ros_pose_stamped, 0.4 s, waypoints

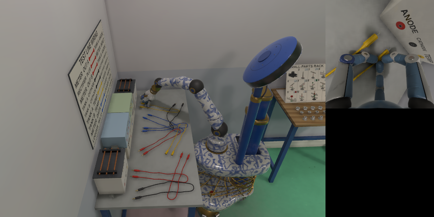R 585 -340 7, 50 -15 -85, 15 -95 26, 8, tips 0 -14 133, 12 7 133, -7 4 134. Base. Camera 423 1134 1134, 1 -78 -63, -100 1 -3
pose: {position: {x: 0.5849, y: -0.3403, z: 0.0071}, orientation: {x: 0.957, y: 0.107, z: 0.248, w: 0.109}}
gripper: {position: 0.0080}
thumb: {thumb_x: 0.0000, thumb_y: -0.0140, thumb_z: 0.1330}
index: {index_x: 0.0122, index_y: 0.0069, index_z: 0.1328}
middle: {middle_x: -0.0069, middle_y: 0.0042, middle_z: 0.1337}
base: {forward: 0.0000, left: 0.0000, turn_left: 0.000}

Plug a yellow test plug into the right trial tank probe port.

pose: {position: {x: 0.5850, y: -0.3403, z: 0.0051}, orientation: {x: 0.957, y: 0.107, z: 0.248, w: 0.108}}
gripper: {position: 0.0000}
thumb: {thumb_x: 0.0000, thumb_y: -0.0082, thumb_z: 0.1300}
index: {index_x: 0.0071, index_y: 0.0039, index_z: 0.1291}
middle: {middle_x: -0.0024, middle_y: 0.0019, middle_z: 0.1288}
base: {forward: 0.0001, left: 0.0001, turn_left: 0.000}
